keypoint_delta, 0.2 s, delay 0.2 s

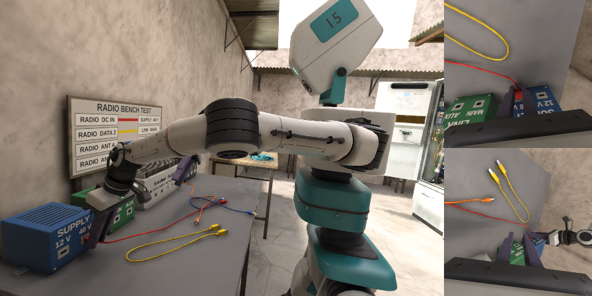R -142 240 766, -30 70 -65, -17 -71 -69, 26. L -309 352 546, -36 93 10, -24 1 -97, 18. Base. Camera 397, 1 14 99, 100 -8 0

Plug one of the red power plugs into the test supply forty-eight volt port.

R499501500500499500500499500 L497500498503500518494500483 B500500500
